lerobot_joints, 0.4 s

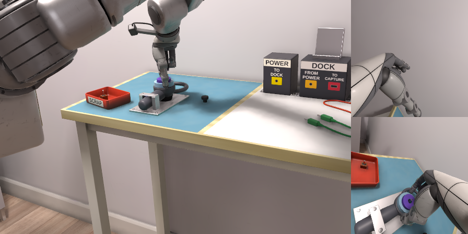R joints 110 39 -106 100 -88 28 -149, 542 80 865, 0 0 -100, 55 84 0, 39, tips 12 13 134, 16 88 135, 7 47 80, -11 44 71. L joints -11 43 73 126 -100 69 -90, 386 531 1107, 84 -54 4, -54 -83 17, 104, tips 9 10 133, 25 -112 135, 6 -113 135, -11 -113 131. Torso joints 570. Base. Camera -121 -846 1185, 56 75 -36, 78 -62 -7
{"right_j1.pos": 109.8, "right_j2.pos": 39.2, "right_j3.pos": -105.6, "right_j4.pos": 100.4, "right_j5.pos": -88.3, "right_j6.pos": 28.2, "right_j7.pos": -149.2, "right_grip.pos": 37, "right_thumb_x.pos": 12.4, "right_thumb_y.pos": 12.6, "right_thumb_z.pos": 133.8, "right_index_x.pos": 15.8, "right_index_y.pos": 88.5, "right_index_z.pos": 135.4, "right_middle_x.pos": 6.9, "right_middle_y.pos": 46.8, "right_middle_z.pos": 80.1, "right_ring_x.pos": -10.7, "right_ring_y.pos": 43.5, "right_ring_z.pos": 70.9, "left_j1.pos": -10.9, "left_j2.pos": 42.9, "left_j3.pos": 72.6, "left_j4.pos": 126.2, "left_j5.pos": -100.0, "left_j6.pos": 69.4, "left_j7.pos": -90.1, "left_grip.pos": 100, "left_thumb_x.pos": 8.8, "left_thumb_y.pos": 9.9, "left_thumb_z.pos": 133.1, "left_index_x.pos": 24.9, "left_index_y.pos": -112.5, "left_index_z.pos": 134.8, "left_middle_x.pos": 6.5, "left_middle_y.pos": -112.5, "left_middle_z.pos": 135.3, "left_ring_x.pos": -11.4, "left_ring_y.pos": -113.2, "left_ring_z.pos": 131.3, "t1.pos": 569.9, "forward.pos": 0.0, "left.pos": 0.0, "turn_left.pos": 0.0}

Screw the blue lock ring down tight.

{"right_j1.pos": 110.2, "right_j2.pos": 39.0, "right_j3.pos": -106.0, "right_j4.pos": 100.4, "right_j5.pos": -88.5, "right_j6.pos": 28.1, "right_j7.pos": -148.2, "right_grip.pos": 32, "right_thumb_x.pos": 12.4, "right_thumb_y.pos": 15.1, "right_thumb_z.pos": 133.8, "right_index_x.pos": 15.8, "right_index_y.pos": 83.0, "right_index_z.pos": 135.4, "right_middle_x.pos": 6.9, "right_middle_y.pos": 46.8, "right_middle_z.pos": 80.0, "right_ring_x.pos": -10.7, "right_ring_y.pos": 44.0, "right_ring_z.pos": 70.4, "left_j1.pos": -10.9, "left_j2.pos": 42.8, "left_j3.pos": 72.6, "left_j4.pos": 126.2, "left_j5.pos": -100.0, "left_j6.pos": 69.4, "left_j7.pos": -90.1, "left_grip.pos": 100, "left_thumb_x.pos": 8.8, "left_thumb_y.pos": 9.9, "left_thumb_z.pos": 133.1, "left_index_x.pos": 24.9, "left_index_y.pos": -112.5, "left_index_z.pos": 134.8, "left_middle_x.pos": 6.5, "left_middle_y.pos": -112.5, "left_middle_z.pos": 135.3, "left_ring_x.pos": -11.4, "left_ring_y.pos": -113.2, "left_ring_z.pos": 131.3, "t1.pos": 570.0, "forward.pos": 0.0, "left.pos": -0.1, "turn_left.pos": 0.0}
